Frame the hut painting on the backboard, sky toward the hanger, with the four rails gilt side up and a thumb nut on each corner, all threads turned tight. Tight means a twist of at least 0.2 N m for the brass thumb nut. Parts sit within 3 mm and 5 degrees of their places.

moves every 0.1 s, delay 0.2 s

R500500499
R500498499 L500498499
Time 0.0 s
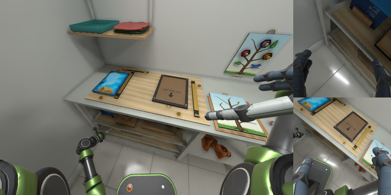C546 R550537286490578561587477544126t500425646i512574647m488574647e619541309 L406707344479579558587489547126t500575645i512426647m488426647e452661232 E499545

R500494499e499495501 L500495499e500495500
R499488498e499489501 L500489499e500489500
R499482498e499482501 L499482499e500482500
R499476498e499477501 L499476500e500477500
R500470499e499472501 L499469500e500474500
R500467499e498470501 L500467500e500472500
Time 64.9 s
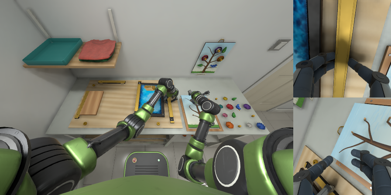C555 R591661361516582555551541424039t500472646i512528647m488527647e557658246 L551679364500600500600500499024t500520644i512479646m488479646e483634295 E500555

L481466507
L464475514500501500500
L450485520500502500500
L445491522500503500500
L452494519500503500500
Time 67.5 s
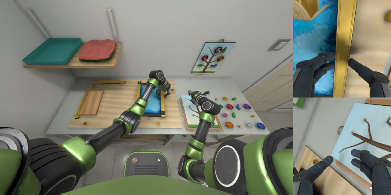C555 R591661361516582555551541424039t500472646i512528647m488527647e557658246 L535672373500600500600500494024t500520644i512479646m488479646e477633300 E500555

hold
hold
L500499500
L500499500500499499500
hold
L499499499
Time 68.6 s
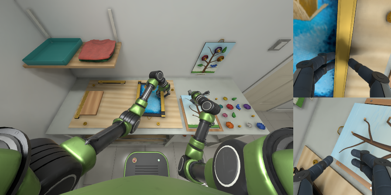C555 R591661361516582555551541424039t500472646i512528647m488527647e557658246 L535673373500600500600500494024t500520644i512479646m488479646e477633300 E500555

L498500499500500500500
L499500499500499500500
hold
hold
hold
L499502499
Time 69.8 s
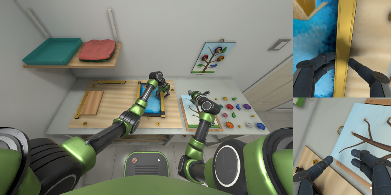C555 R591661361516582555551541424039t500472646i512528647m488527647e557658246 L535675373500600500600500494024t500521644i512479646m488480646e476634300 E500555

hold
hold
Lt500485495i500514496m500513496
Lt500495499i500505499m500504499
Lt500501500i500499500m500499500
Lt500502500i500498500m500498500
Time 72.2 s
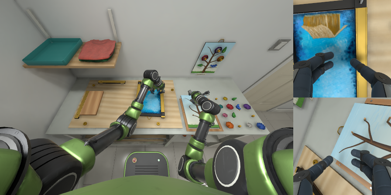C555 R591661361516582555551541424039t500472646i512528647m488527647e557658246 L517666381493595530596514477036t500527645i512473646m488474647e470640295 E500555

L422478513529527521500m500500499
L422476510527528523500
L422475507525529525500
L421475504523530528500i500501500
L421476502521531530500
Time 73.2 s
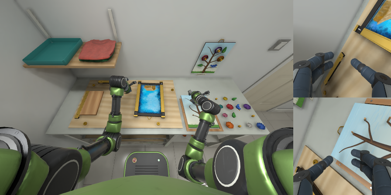C555 R591661361516582555551541424039t500472646i512528647m488527647e558658246 L456649389497551586526583451037t500528645i512474646m488474646e448652277 E500555

L418503489499537539500
L419510488495536538500
L420515487491536537500
L421519485487534535500
L422521484484533534500
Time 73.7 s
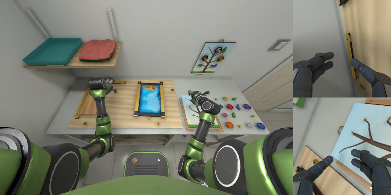C555 R591661361516582555551541424039t500472646i512528647m488527647e558658246 L425650385514554583459579455037t500528645i512474646m488474646e440653276 E500555

L424523482481531531500
L425524480478529529500
L425524478475528527500
L426523476474527525500
L427520473472526523500
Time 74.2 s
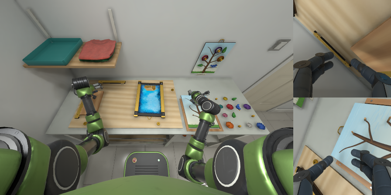C555 R591661361517582555551541424039t500472646i512528647m488527647e558658246 L393660377517581556414539469037t500528645i512474646m488474646e431649281 E500555

L428518470470525521500
L430514467468523519500
L434511467468522516500
L446507471473517512500
L461504477479513509500
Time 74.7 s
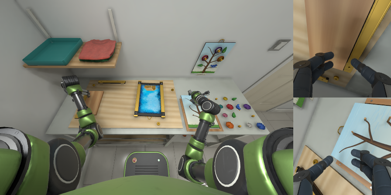C555 R591661361517582555551541424039t500472646i512528647m488527647e558658246 L365668365505599515401507490037t500528645i512474646m488474646e421644288 E500555

L477501485487508505500
L489500492493504503500
hold
hold
hold
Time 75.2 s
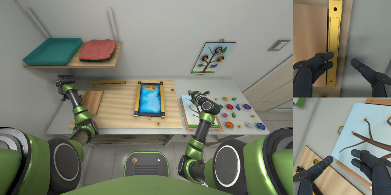C555 R591661361517582555551541424039t500472646i512528647m488527647e558658246 L357668360500600500400500499037t500528645i512474646m488474646e418641290 E500555

hold
L501499499
hold
L502499499
L503499499
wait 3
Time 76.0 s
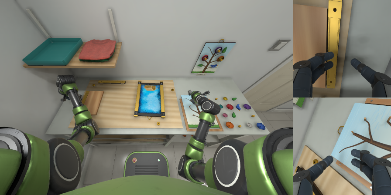C555 R591661361517582555551541424039t500472646i512528647m488527647e558658246 L358669360500600500400500499037t500528645i512474646m488474646e418641290 E500555

hold
L501507499
L502515498501501500500
L502520498
L502519498
L501515499
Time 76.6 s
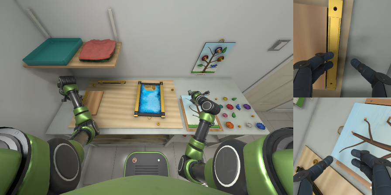C555 R591661361517582555551541424039t500472646i512528647m488527647e558658246 L358672360500600500400500500037t500528645i512474646m488474646e419642289 E500555

L500511499
L497507499
L494503499
L489502499
L486502499
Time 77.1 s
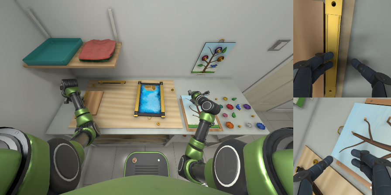C555 R591661361517582555551541424039t500472646i512528647m488527647e558658246 L357676360500600500400500500037t500528645i512473646m488474646e419643288 E500555

L485502499
L486502499m500500501
L489501499
hold
L496496499
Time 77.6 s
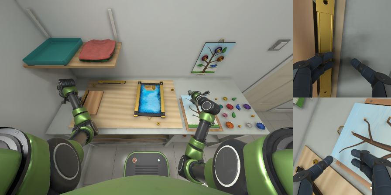C555 R591661361517582555551541424039t500472646i512528647m488527647e558658246 L353677360500600500400500500036t500528645i512474646m488474647e416641289 E500555

L500491499
L508487499
L515486499m500500499
L519489499
L518492499
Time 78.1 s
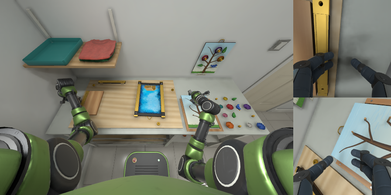C555 R591661361517582555551541424039t500472646i512528647m488527647e558658246 L353674360500600501400500500037t500528645i512474646m488474647e417641289 E500555

hold
L507497499
hold
hold
hold
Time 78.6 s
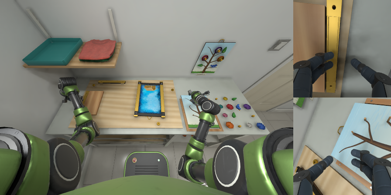C555 R591661361517582555551541424039t500472646i512528647m488527647e558658246 L358672360500600500400500500037t500528645i512474646m488474646e419642289 E500555

L502499492
L503499483
L506500468
L509499455
L511500446
L512500441
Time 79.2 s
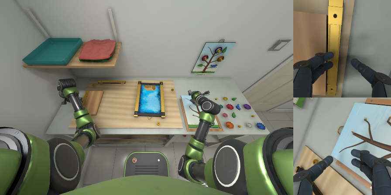C555 R591661361517582555551541424039t500472646i512528647m488527647e558658246 L359672352500600501400500500037t500528645i512474646m488474646e421646283 E500555

L512500441
L512501443499499500500
L510504454
L507508467
L504512481
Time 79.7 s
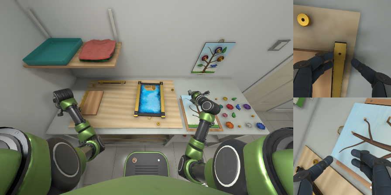C555 R591661361517582555551541424039t500472646i512528647m488527647e558658246 L364673330500600501400500499037t500528645i512474646m488474646e428653268 E500555

L502515490
L501514496
L500512498500501500500
L494507500500503500500
L488504500500505500500
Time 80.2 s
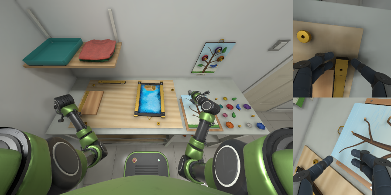C555 R591661361517582555551541424039t500472646i512528647m488527647e558658246 L364678326500600500400500499037t500528645i512474646m488474646e431655263 E500555

L481501501500508500500
L477500502500509500500
L476499503500510500500
L478499503500510501500
L483499502500508501500
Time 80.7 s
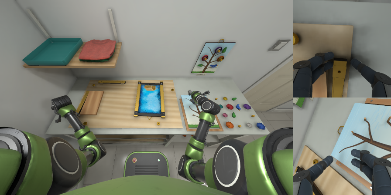C555 R591661361517582555551541424039t500472646i512528647m488527647e558658246 L358679327500600500400500509037t500528645i512474646m488473646e428654265 E500555

L488499502
L493499501501503500500
hold
hold
hold
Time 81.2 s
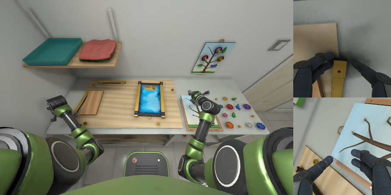C555 R591661361517582555551541424039t500472646i512528647m488527647e558658246 L353679328500600500401500516037t500528645i512474646m488473646e426653266 E500555

hold
L503499504500501500500
L506498511
L508498524
L509498536
L509499544
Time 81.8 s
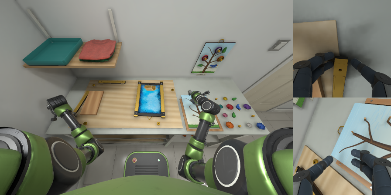C555 R591661361517582555551541424039t500472646i512528647m488527647e558658246 L354679332500600500401500517037t500528645i512474646m488473646e425653268 E500555

L509500545
L508500538
L506500527
L504500515
hold
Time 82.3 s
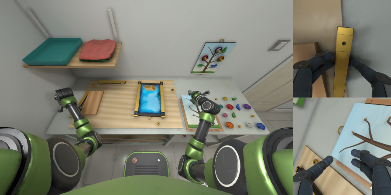C555 R591661361517582555551541424039t500472646i512528647m488527647e558658246 L357679346500600500401500517037t500528645i512474646m488473646e423649276 E500555

hold
Lt500497500i500504500m500503500
Lt500491500m500504500
Lt500496500i500504500
Lt500496500i500504500m500504500
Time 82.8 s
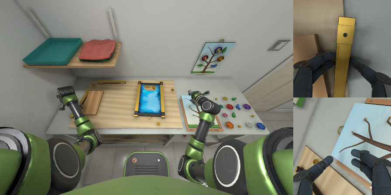C555 R591661361517582555551541424039t500472646i512528647m488527647e558658246 L357679348500600500401500517031t500524645i512476646m488476646e422649278 E500555

Lt500501500i500499500m500504500
Li500499500m500499500
Lt500492497i500506498m500505498
Lt500482493i500513496m500511496
Lt500477490i500518494m500517494
Lt500479491
Lt500481492i500518494m500517494
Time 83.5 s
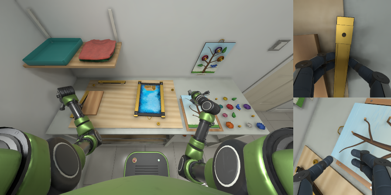C555 R591661361517582555551541424039t500472646i512528647m488527647e558658246 L357679348500600500401500517024t500519644i512478646m488478646e422649278 E500555

L500499500
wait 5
L500490499
L503481499500501500500
L515473499500504500500
L532471499500508500500
